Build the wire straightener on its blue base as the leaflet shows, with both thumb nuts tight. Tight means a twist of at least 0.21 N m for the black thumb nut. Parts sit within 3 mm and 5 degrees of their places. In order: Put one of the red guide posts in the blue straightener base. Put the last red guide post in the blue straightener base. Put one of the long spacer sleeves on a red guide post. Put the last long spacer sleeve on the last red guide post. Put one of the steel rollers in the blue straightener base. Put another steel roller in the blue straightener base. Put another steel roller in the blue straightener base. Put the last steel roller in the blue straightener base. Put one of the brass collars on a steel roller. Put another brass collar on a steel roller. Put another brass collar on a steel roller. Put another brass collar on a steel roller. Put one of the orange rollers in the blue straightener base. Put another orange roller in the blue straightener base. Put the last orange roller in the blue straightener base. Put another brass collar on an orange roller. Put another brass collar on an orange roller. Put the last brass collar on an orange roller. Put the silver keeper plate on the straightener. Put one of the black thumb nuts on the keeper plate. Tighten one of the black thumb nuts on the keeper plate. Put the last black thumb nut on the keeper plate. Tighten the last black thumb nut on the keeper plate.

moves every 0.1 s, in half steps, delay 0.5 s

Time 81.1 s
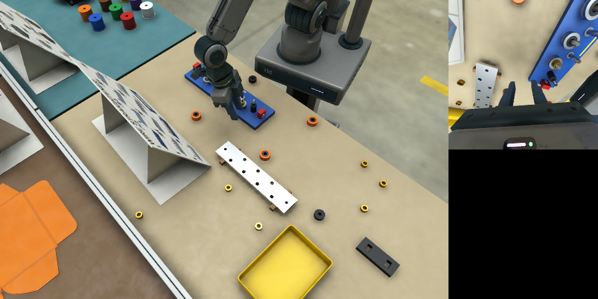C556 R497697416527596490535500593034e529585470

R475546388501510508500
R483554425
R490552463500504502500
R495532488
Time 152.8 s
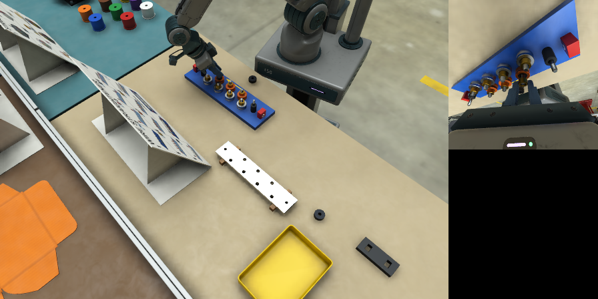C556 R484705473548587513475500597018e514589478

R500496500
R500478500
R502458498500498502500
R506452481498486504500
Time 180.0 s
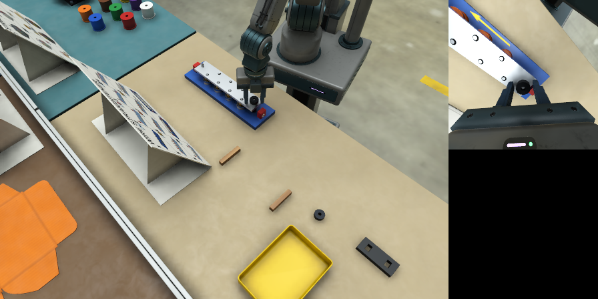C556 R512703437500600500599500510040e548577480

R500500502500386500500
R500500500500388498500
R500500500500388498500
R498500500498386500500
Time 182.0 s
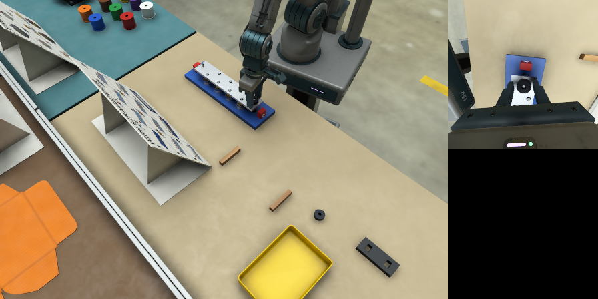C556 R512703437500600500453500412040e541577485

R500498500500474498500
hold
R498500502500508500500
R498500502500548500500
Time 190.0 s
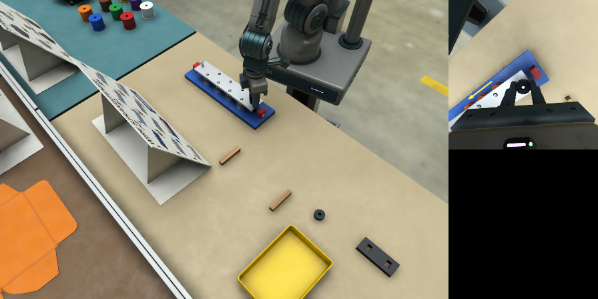C556 R512704436500600500512500401028e539577486

R500500502502612500500
R500500502502612500500
R500500502502614500500
R500500502502614498500
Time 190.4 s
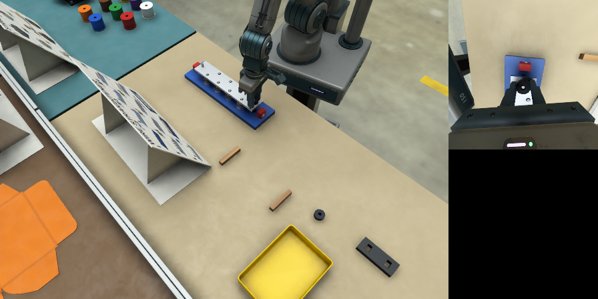C556 R512704436500600500434500425028e541577485

R500500502502614498500
R500500502502614498500
R500500502502614498500
R500500502500612500500
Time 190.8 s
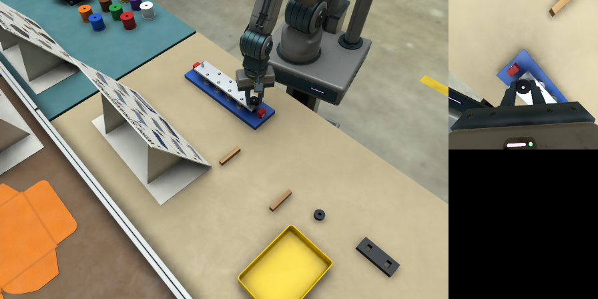C556 R512704436499600500400499496028e542577484

R500500502500612500500
R500500502502614500500
R500500502502614498500
R500500502502614498500
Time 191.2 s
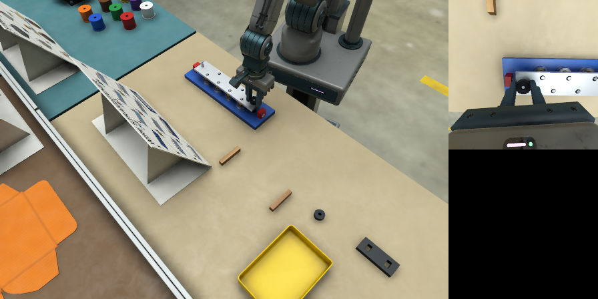C556 R512704437500600500430500571028e544577483

R500500502502614500500
R500500502502614500500
R500500502502612500500
R500500502502612500500
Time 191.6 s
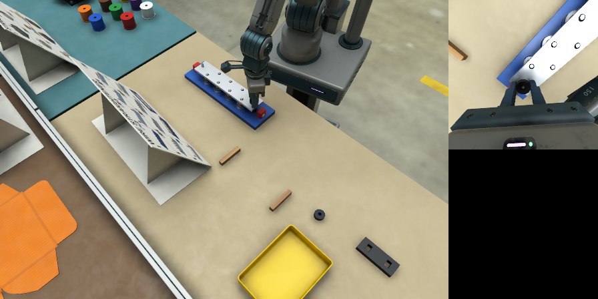C556 R512704437500600500504500600028e545577482

R500500502502614500500
R500500502504614498500
R500500502504612498500
R500500502502606498500
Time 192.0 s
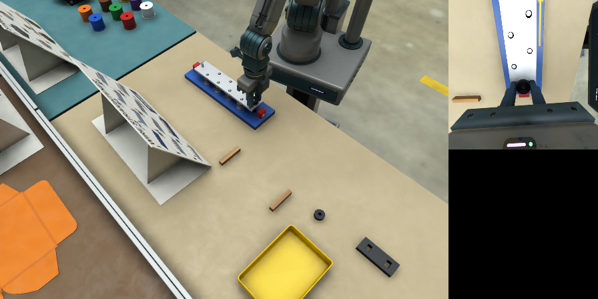C556 R512704437500600499576501565028e547577481

R500500502502568498500
R500500502500526498500
hold
hold
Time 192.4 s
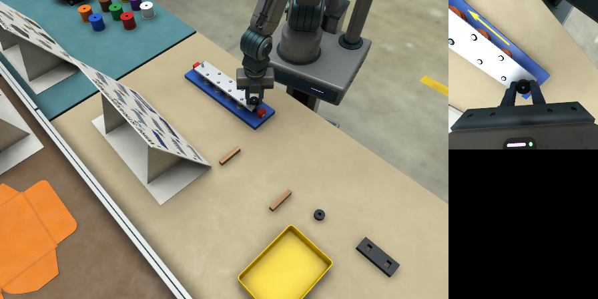C556 R511704437499600500599501489028e549577480

R500500502500500498515
R500500502500500498512
R500500500500492500500
R500500498500452500500
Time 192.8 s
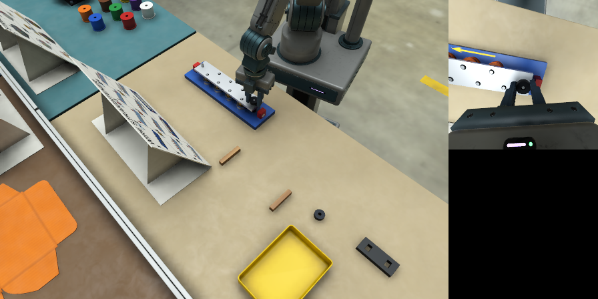C556 R511704437499600500587500450028e550577479

R500500500500410500500
R500500500498390500500
R500500500498386500500
R500498500498384500500
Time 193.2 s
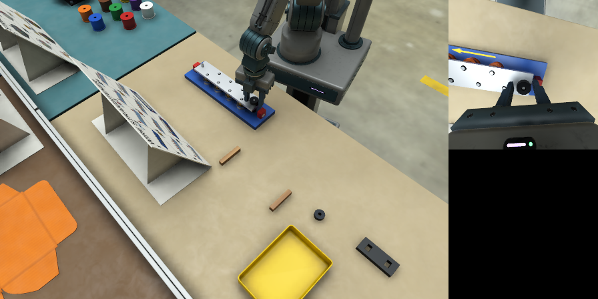C556 R511704437500600500587500450040e550577479

R500498500500384500500
R500500500500384500500
R500500500500384500500
R500500500498384500500
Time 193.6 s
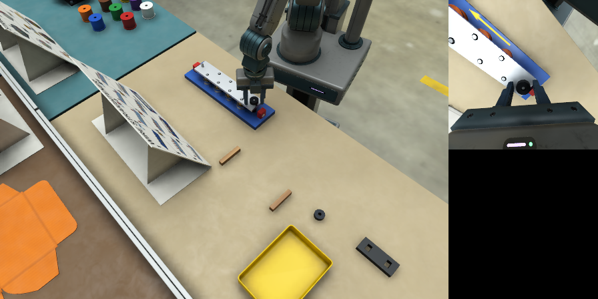C556 R512704437500600500599500511040e548577479

R500500500498386500500
R500500500500386500500
R500500500500384500500
R500500500500384500500
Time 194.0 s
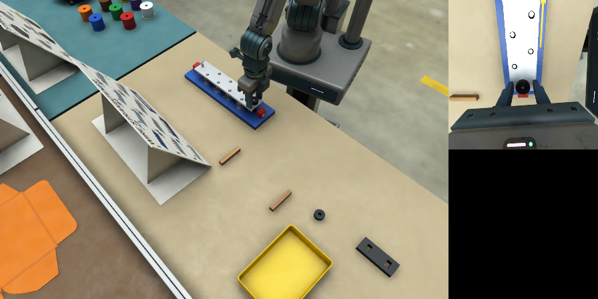C556 R512704437500600500558500582040e547577481

R498500502500384500500
R500500500500386500500
R500500500500386498500
R500500500500384498500
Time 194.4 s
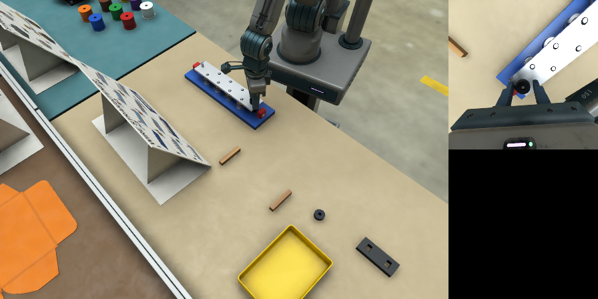C556 R512704437500600500478500598040e545577482

R500500500498384500500
R500500500498384500500
R500498500500392500460
R498500500500432500500
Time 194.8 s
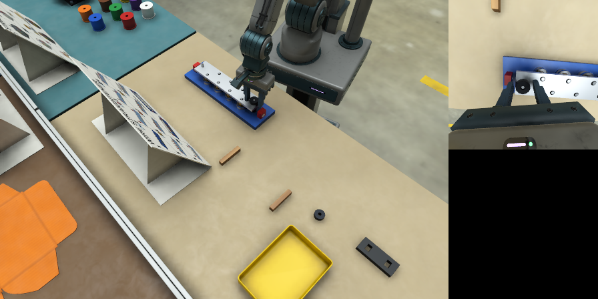C556 R512704437500600500413500549040e544577483

R500500500500474500500
hold
R500500500500508500500
R500500500500542500500
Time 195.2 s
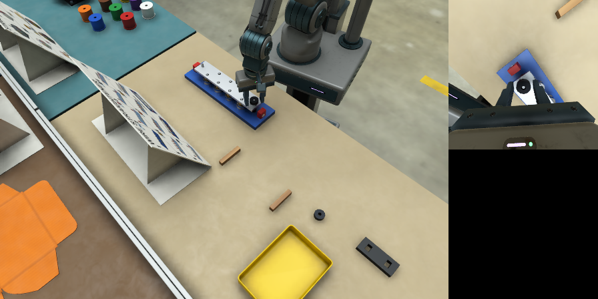C556 R512704437500600500405500468038e542577484

R500500500500580500500
R500500500500600500500
R500500500500602500500
R500500500502602500500
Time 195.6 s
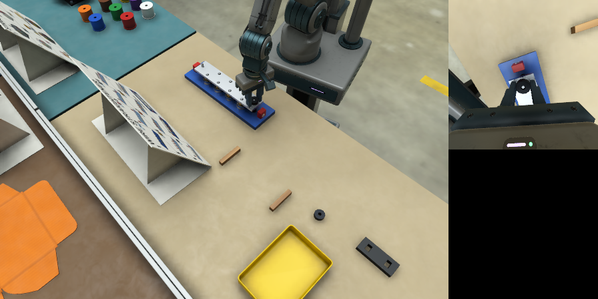C556 R512704437500600500414500450029e541577484

R500500500502604500500
R500500500502604500500
R498500500500602500500
R498500500500602500500
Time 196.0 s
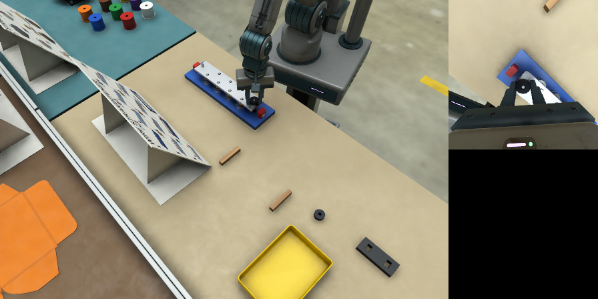C556 R512704437500600500400500504029e542577484

R498500500502604500500
R498500500502604500500
R498500500502602500500
R498500502502602500500
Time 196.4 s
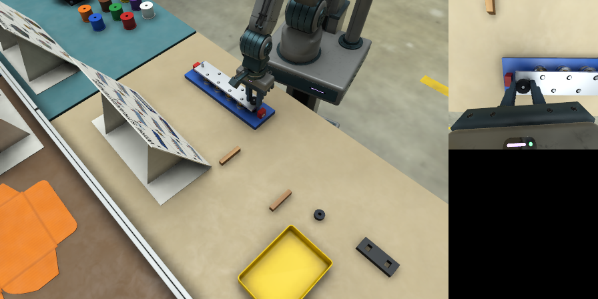C556 R512704437500600500430500571029e544577483

R498500502502604500500
R498500502502604500500
R498502502502604500500
R500502502502606500500
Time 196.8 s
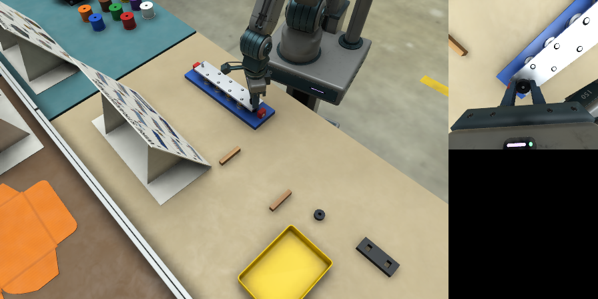C556 R512704437500600500497500600029e545577482

R502502500502598500500
R502500500502564500500
R500500500500526500500
hold
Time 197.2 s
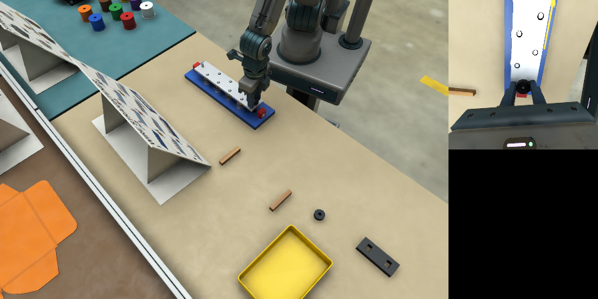C556 R511704437500600500565500576030e546577481

hold
R500500502502536500500
R500500502502564500500
R500500500500550500500
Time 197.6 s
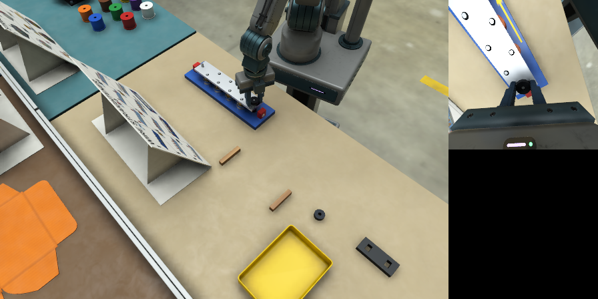C556 R512704437500600500595500531029e548577480

R500500498500522500500
hold
hold
R500500500500536500500
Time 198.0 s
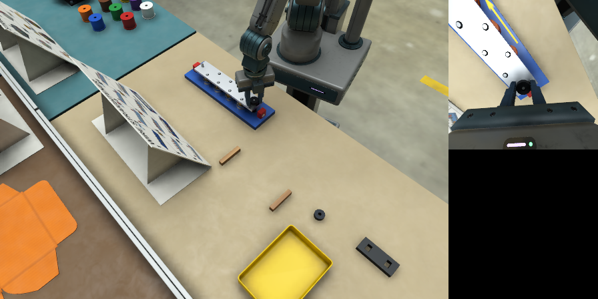C556 R511704437500600500599500514029e548577480

R500500500500566500500
R500500500500552500500
R500500500500522498500
hold
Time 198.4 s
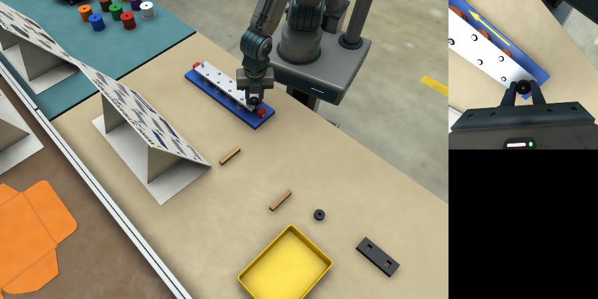C556 R512704437500600500600500500029e549577479

R500500500500500500500
hold
hold
R500500500500500500515
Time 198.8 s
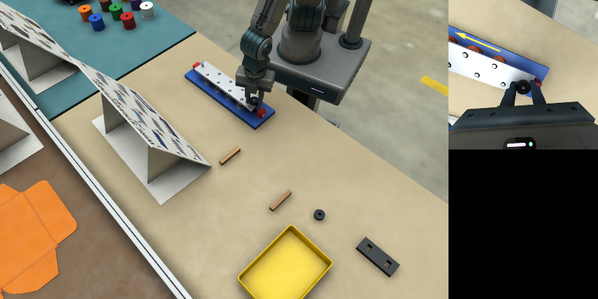C556 R512704437500600500595500469029e549577479

R500500500500500500512
hold
hold
R500500500500492500500
R500500500500456500500
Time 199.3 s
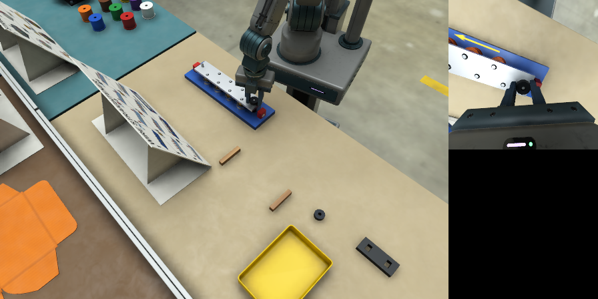C556 R512704437500600500595500468028e549577479

R500500500500416500500
R500500500498396500500
R500500500498392500500
R500500500500392500500
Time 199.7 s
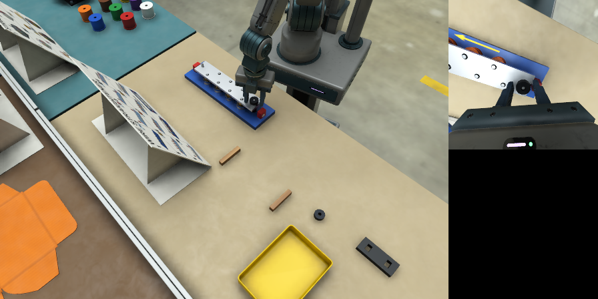C556 R512704437500600500595500468040e549577479

R500500500500392500500
R500500500498392500500
R500500500498398500500
R500500500500436500500
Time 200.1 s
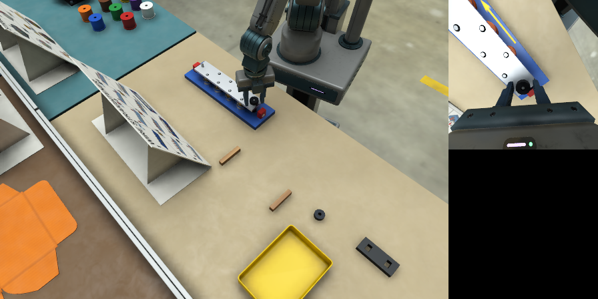C556 R512704437500600500596500526040e548577480

R500500500500476500500
hold
R500500500500500500460
hold
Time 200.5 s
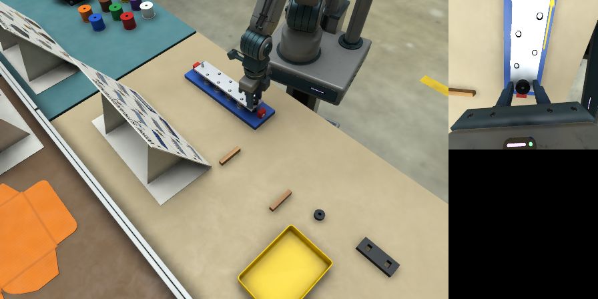C556 R512704437500600500550500587040e547577481

hold
hold
R500500502500506498500
R500500502500534498500
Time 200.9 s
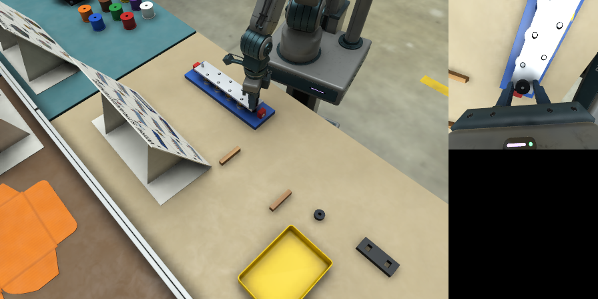C556 R512704437500600500532500595038e546577481

R500500502502562500500
R500500502502552500500
hold
R498500502500506500500
hold
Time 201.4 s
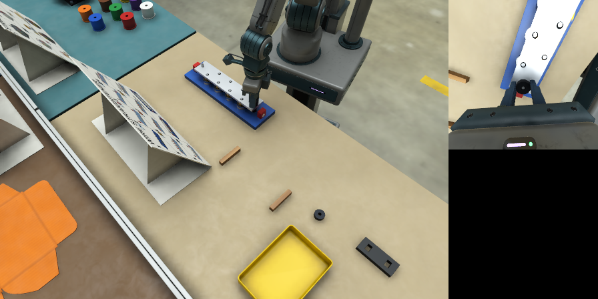C556 R512704437500600500533500594028e546577481

R500500502500502500515
R500500502500502500511
R498500500
hold
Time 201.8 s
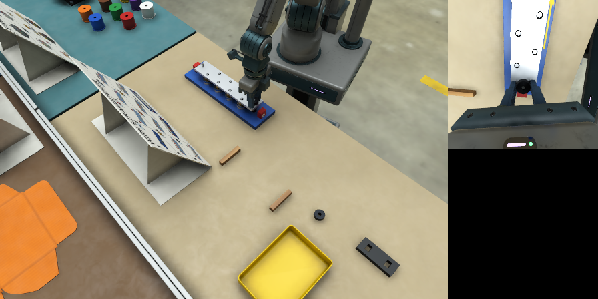C556 R512704437500600500559500581029e546577481

R500496500
R500480500
R501462494500498500500
R513458471500490500500
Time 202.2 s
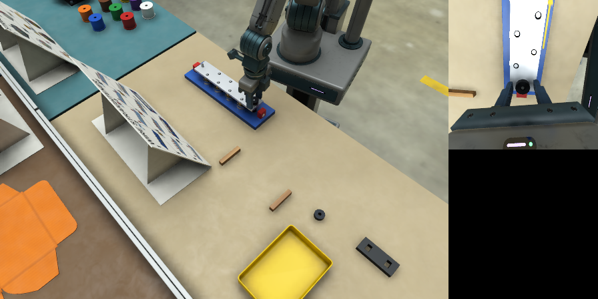C556 R512704437500600500559500580040e546577481

R526466441500480500504
R537478410502472500500
R546488391500466500500
R551494383500462500500
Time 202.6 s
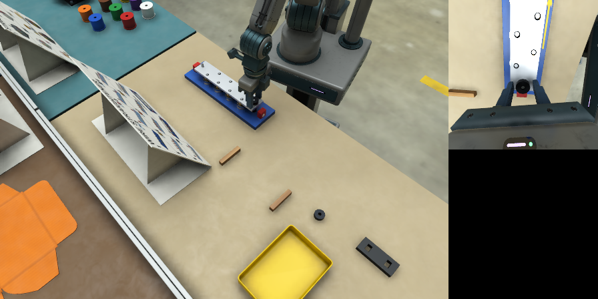C556 R512703437500600500560500580040e547577482

R553498382500462500500
R551502381500464500500
R551504381498464498500
R551506381498464498500
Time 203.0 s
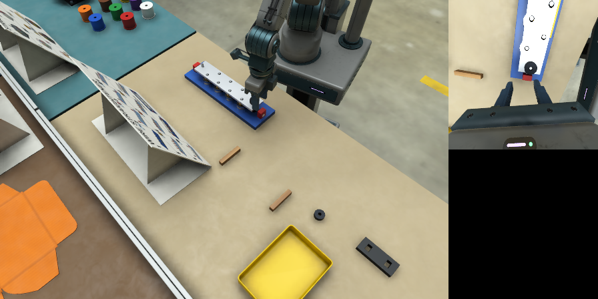C556 R516695426500600500549500587044e549577482

R551508383498466500500
R549512381498466500500
R551516381498466498500
R549522383498468498500
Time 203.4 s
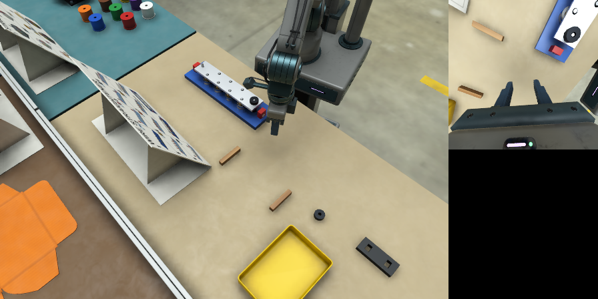C556 R527695401499600501524499597044e549582466

R549528385498468500500
R546540391498472500500
R539552404500476500500
R524556437500484500500
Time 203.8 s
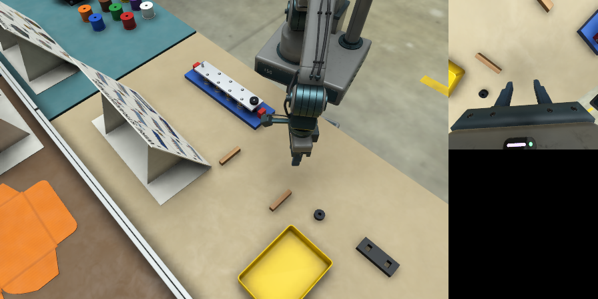C556 R538697376500600500499500600044e550591450

R513550469498492500500
R503528490
hold
hold
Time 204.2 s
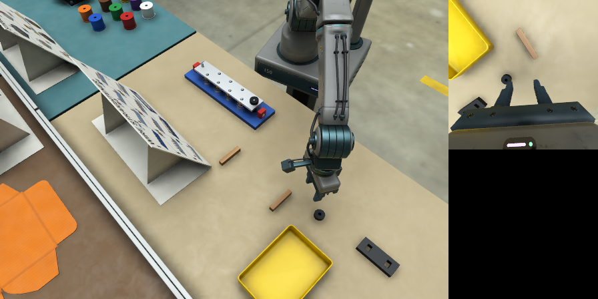C556 R548703351500600500476500597044e552607432

hold
hold
hold
R502518500
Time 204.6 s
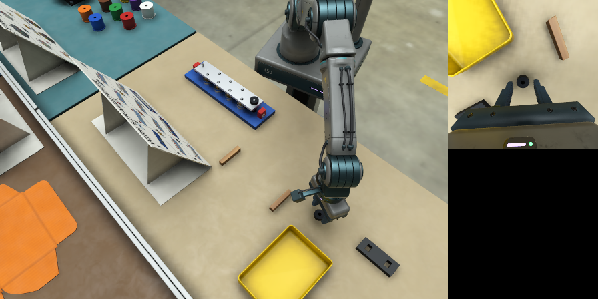C556 R552712343500600501468499595044e554619423

R502532500
R502530500
R500512500500498500460
R500502500500498500460
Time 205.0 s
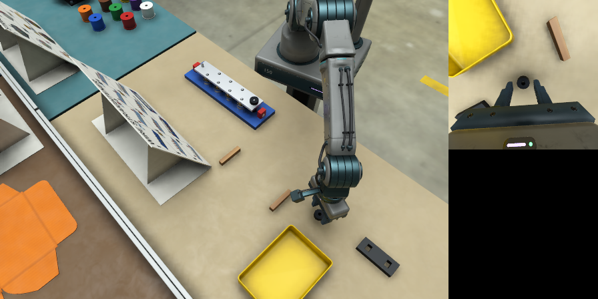C556 R552713342500600500469500595044e553619424

R500500500500500500471
hold
R500496502
R497476506
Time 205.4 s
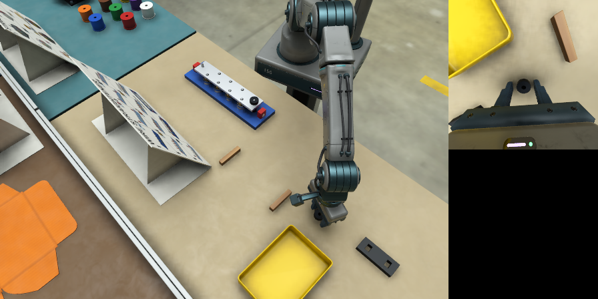C556 R552718342500600500469500595039e554621422

R491454515500496500500
R474438543498488500500
R455438573500480500500e464418564
R441446594500476498500e457414575
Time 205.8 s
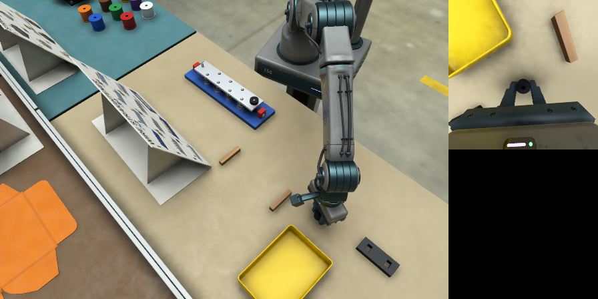C556 R552718342500600500468500595029e554621422

R436460603500474500500e461422578
R438470607502472500500e468432582
R436474609502472500500
R434478609502472500500
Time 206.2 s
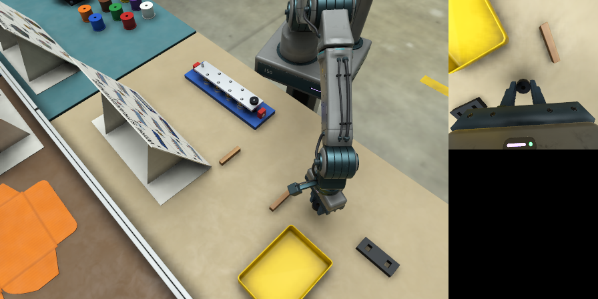C556 R549708348500600499463500593029e552614427

R434482609500474500500
R434486609500474500500
R432486609500474500500
R434488609502474500500
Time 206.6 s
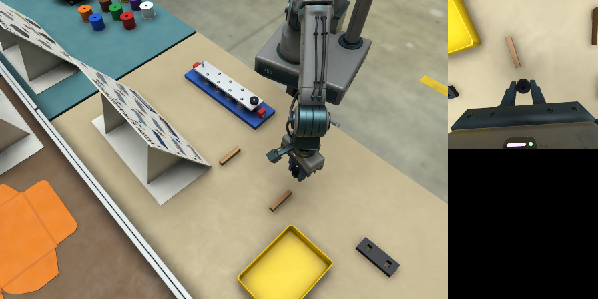C556 R536700370500600500445500584029e544597443

R434490609502474502500
R434492609500474502500
R434492607500474500500
R434494609500474500500
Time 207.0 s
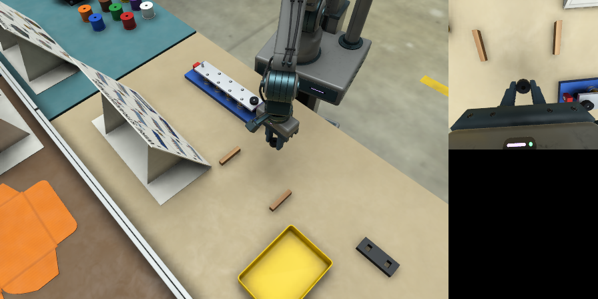C556 R522696393500600499430501572029e540586460

R434496607502474500500
R434496607502474500500
R434496607500476500500
R434498609500476500500
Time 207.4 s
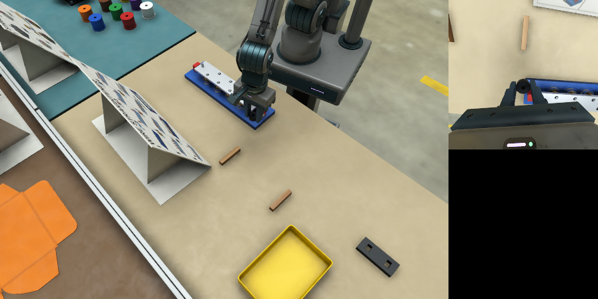C556 R508694416500600499418500557029e539580476

R434500609500476502500
R434502607500476502500
R434504607500476500500
R434510605500476500500
